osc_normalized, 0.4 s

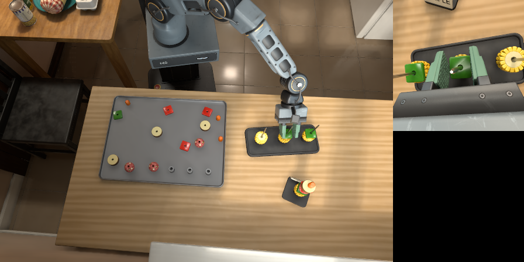R 587 385 943, 71 -5 -71, -8 -100 0, 34. Camera 882 50 1865, -35 1 -94, 12 99 -4

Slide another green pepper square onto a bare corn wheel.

[0.001, 0.001, -0.062, 0.000, 0.000, 0.000, 0.00]
